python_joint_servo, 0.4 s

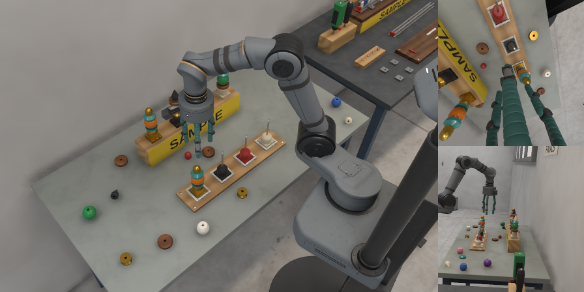R joints 15 -39 18 97 -20 76 85, 528 110 1044, 0 2 -100, -99 -13 0, 71. Torso joints 767. Base. Camera -16 763 2027, 38 -53 -76, -82 -58 0
arm.servo_j([0.257, -0.686, 0.316, 1.693, -0.358, 1.332, 1.491])
arm.gripper.move(0.071)
torso.move(0.767)
base.move(0.000, 0.000, 0.000)

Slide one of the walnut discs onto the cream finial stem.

arm.servo_j([0.369, -0.593, 0.454, 1.635, -0.333, 1.234, 1.264])
